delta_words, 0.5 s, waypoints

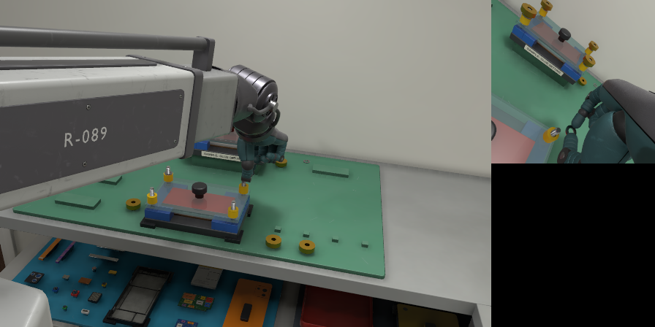R 36 446 783, 0 100 0, 30 0 95, 0, tips 18 35 105, 19 59 104, 7 32 74, -8 29 67, -17 31 59. Base. Camera 536, 3 47 88, 100 -5 0

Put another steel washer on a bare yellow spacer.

R left 4 down 3 near 1 tipaway 0t500503498i501495497m500500500r500500499l501500500 B500500500
